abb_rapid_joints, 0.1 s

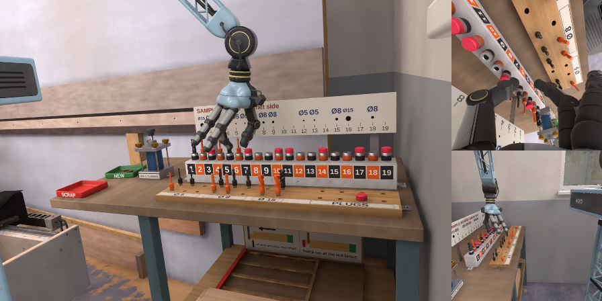R joints 18 56 -39 103 61 49 135, 537 -437 140, 9 15 -98, -67 74 5, 29, tips 0 -27 175, 30 118 163, 0 25 178, -30 121 160. Torso joints 678. Base. Camera -398 -556 311, 97 16 -20, 14 -98 -10
MoveAbsJ [18.2,56.4,-38.7,103.4,60.8,49.3,135.3], vmax, fine, tool0;
g_MoveTo 28.9;
Set_thumb [0.0,-27.4,175.3];
Set_index [30.3,117.8,163.0];
Set_middle [0.0,24.8,178.0];
Set_ring [-30.3,120.8,160.5];
Set_torso [677.6];
Set_base [0.0,0.0,0.0];

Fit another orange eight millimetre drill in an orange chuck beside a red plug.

MoveAbsJ [19.8,54.0,-38.4,110.8,65.3,45.2,134.2], vmax, fine, tool0;
g_MoveTo 29.9;
Set_thumb [0.0,-28.0,175.4];
Set_index [30.3,124.4,157.4];
Set_middle [0.0,25.7,177.8];
Set_ring [-30.3,125.1,156.8];
